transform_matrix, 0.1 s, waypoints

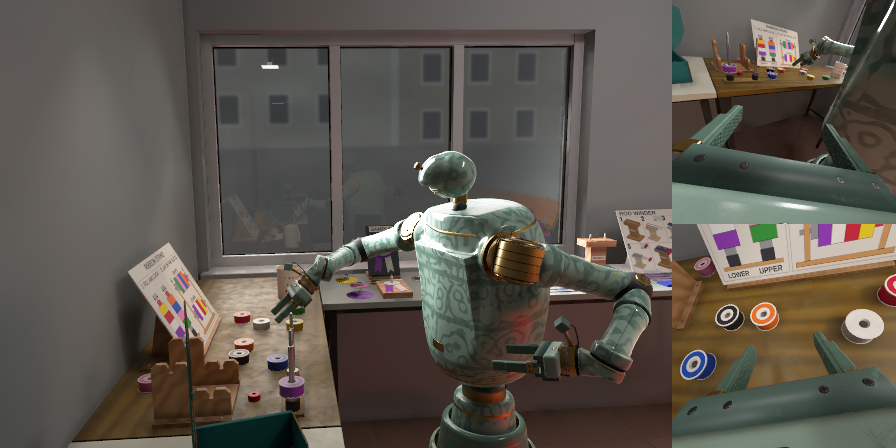R 542 -335 904, 74 -6 -67, -9 -100 -1, 79. L 148 284 943, 62 -77 -15, -78 -63 -4, 110. Base. Camera 875 1218 1419, -32 -94 -14, -94 33 -2
right matrix: 0.666 -0.085 0.741 0.542 -0.065 -0.996 -0.056 -0.335 0.743 -0.011 -0.669 0.904; gripper: 0.079
left matrix: 0.066 -0.778 0.625 0.148 -0.141 -0.627 -0.766 0.284 0.988 -0.037 -0.151 0.943; gripper: 0.110
base: 0.000 0.000 0.000

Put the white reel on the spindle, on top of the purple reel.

right matrix: 0.668 -0.120 0.735 0.548 -0.089 -0.993 -0.081 -0.414 0.739 -0.011 -0.673 0.892
left matrix: 0.066 -0.778 0.625 0.148 -0.141 -0.627 -0.766 0.284 0.988 -0.037 -0.151 0.944
